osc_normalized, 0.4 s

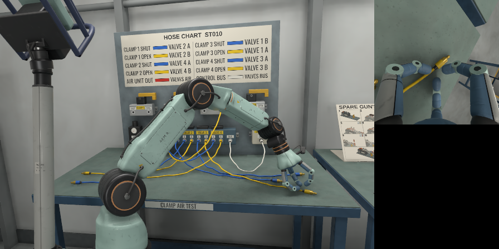R 269 -578 22, -21 -45 -87, -97 -1 24, 24, tips 0 -20 132, 17 10 133, -18 10 133. Base. Camera -699 -310 463, 97 16 -19, 15 -99 -4

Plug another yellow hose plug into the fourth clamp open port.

[-0.027, -0.026, -0.052, 0.001, 0.001, 0.014, 0.67, 0.000, 0.000, 0.000, 0.000, 0.000, 0.000, 0.000, 0.000, 0.000, 0.000, 0.000, 0.000]
